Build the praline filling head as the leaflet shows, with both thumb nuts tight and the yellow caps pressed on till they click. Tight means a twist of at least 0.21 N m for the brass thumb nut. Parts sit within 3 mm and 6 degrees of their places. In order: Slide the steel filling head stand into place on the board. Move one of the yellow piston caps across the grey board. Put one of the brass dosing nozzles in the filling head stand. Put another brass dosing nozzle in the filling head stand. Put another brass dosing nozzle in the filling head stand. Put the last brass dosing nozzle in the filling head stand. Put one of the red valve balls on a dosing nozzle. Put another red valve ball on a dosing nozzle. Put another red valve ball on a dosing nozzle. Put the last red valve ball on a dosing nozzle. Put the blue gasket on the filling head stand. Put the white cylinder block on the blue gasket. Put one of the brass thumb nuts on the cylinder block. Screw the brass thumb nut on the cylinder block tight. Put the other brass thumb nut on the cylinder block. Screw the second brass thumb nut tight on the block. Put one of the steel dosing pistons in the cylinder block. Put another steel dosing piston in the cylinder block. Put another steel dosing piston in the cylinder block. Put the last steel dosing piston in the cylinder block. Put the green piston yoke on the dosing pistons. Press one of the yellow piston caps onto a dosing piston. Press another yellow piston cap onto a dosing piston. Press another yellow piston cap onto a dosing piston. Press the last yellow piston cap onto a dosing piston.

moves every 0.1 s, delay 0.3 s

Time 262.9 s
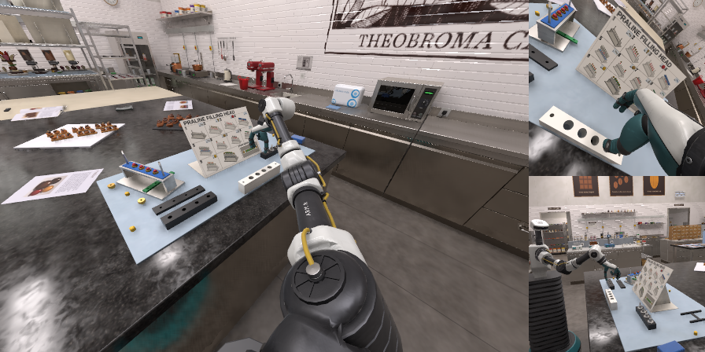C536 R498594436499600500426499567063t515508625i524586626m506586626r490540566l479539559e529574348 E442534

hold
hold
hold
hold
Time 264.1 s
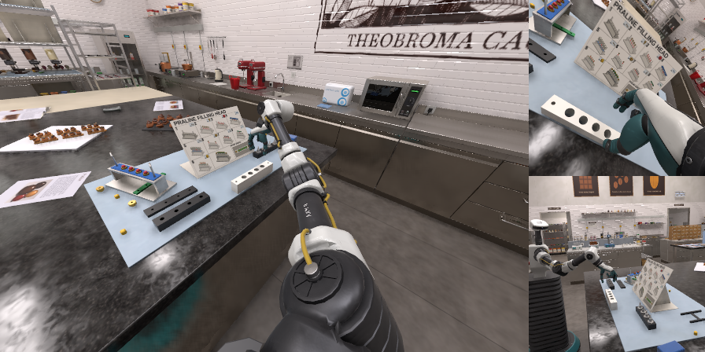C536 R497598435500600500425500566063t515508625i524586626m506586626r490540566l479539559e531578346 E442534

R494522495
R496515496
R499507497
hold
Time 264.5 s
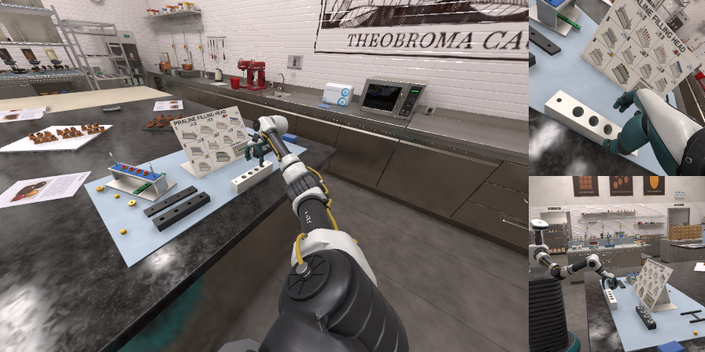C536 R493611433500600500424500565063t515508625i524586626m506586626r490540566l479539559e534583344 E442534

hold
hold
R500512498
R500527498
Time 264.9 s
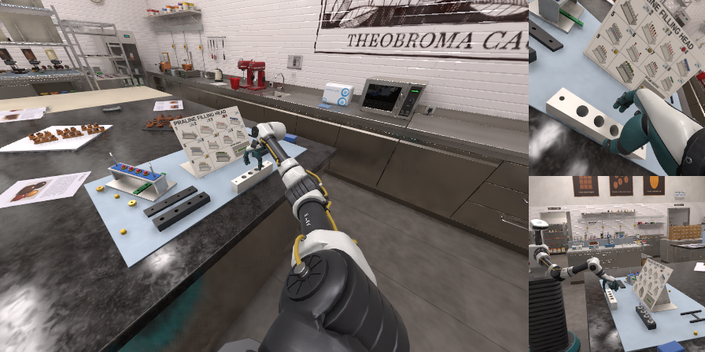C536 R492616433500600500424500565063t515508625i524586626m506586626r490540566l479539559e534585344 E442534

R500533498
R500526498501500500500t500504500i500497500m500495500
R500516498
R500507498t500504500i500497500m500495500
